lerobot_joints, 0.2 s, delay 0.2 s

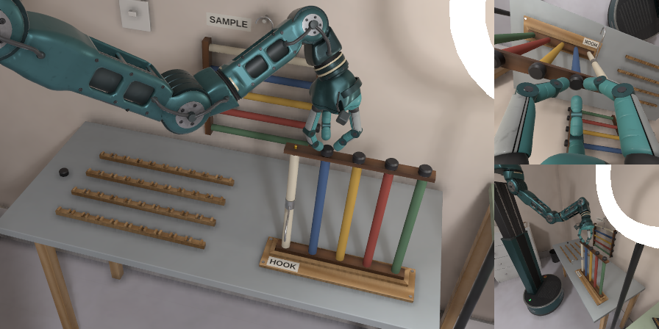R joints 9 45 72 -32 -92 -132, 618 -138 1082, 0 1 -100, -42 91 1, 25, tips 0 -21 152, 18 10 152, -18 10 152. Torso joints 806. Base. Camera -49 -744 1759, 47 61 -64, 80 -59 2
{"j1.pos": 8.5, "j2.pos": 45.0, "j3.pos": 72.3, "j4.pos": -32.1, "j5.pos": -92.3, "j6.pos": -132.2, "grip.pos": 17, "thumb_x.pos": 0.0, "thumb_y.pos": -21.3, "thumb_z.pos": 152.1, "index_x.pos": 17.8, "index_y.pos": 10.3, "index_z.pos": 152.1, "middle_x.pos": -18.0, "middle_y.pos": 10.4, "middle_z.pos": 151.8, "t1.pos": 806.1, "forward.pos": 0.0, "left.pos": 0.0, "turn_left.pos": 0.0}

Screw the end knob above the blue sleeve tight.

{"j1.pos": 13.0, "j2.pos": 39.7, "j3.pos": 81.9, "j4.pos": -8.3, "j5.pos": -82.2, "j6.pos": -168.9, "grip.pos": 17, "thumb_x.pos": 0.0, "thumb_y.pos": -20.6, "thumb_z.pos": 151.8, "index_x.pos": 18.0, "index_y.pos": 9.9, "index_z.pos": 151.8, "middle_x.pos": -17.7, "middle_y.pos": 10.4, "middle_z.pos": 151.4, "t1.pos": 806.2, "forward.pos": 0.0, "left.pos": 0.0, "turn_left.pos": 0.0}
